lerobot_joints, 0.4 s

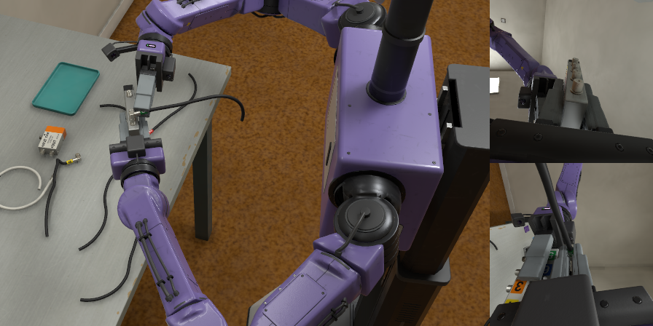R joints 68 47 118 107 -29 -51 -137, 480 14 1160, -3 99 -15, -8 15 99, 8. L joints 78 57 92 117 14 -15 -106, 505 3 1109, 31 -95 0, 95 31 -1, 24. Torso joints 762. Camera 231 833 2049, 4 -63 -78, -99 -11 4
{"right_j1.pos": 67.9, "right_j2.pos": 46.9, "right_j3.pos": 118.5, "right_j4.pos": 107.2, "right_j5.pos": -29.0, "right_j6.pos": -51.0, "right_j7.pos": -137.2, "right_grip.pos": 8, "left_j1.pos": 77.8, "left_j2.pos": 57.2, "left_j3.pos": 92.0, "left_j4.pos": 116.6, "left_j5.pos": 14.0, "left_j6.pos": -15.4, "left_j7.pos": -106.0, "left_grip.pos": 26, "t1.pos": 761.6}

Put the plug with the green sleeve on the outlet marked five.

{"right_j1.pos": 67.9, "right_j2.pos": 47.1, "right_j3.pos": 118.4, "right_j4.pos": 107.4, "right_j5.pos": -29.1, "right_j6.pos": -50.8, "right_j7.pos": -137.1, "right_grip.pos": 24, "left_j1.pos": 77.9, "left_j2.pos": 57.1, "left_j3.pos": 92.0, "left_j4.pos": 116.6, "left_j5.pos": 14.0, "left_j6.pos": -15.4, "left_j7.pos": -106.0, "left_grip.pos": 0, "t1.pos": 761.7}
